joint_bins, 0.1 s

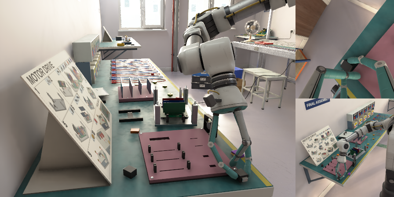R joints 60 40 -85 101 -100 54 -33, 434 42 23, 1 50 -87, -1 -87 -50, 31, tips 0 34 176, 15 6 199, -15 6 199. Torso joints 421. Base. Camera 762 423 361, -25 -91 -32, -96 27 -1

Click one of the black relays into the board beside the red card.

135 125 127 130 124 138 140 24 128 128 128 128 128 128 128 128 128 128 128 128 128
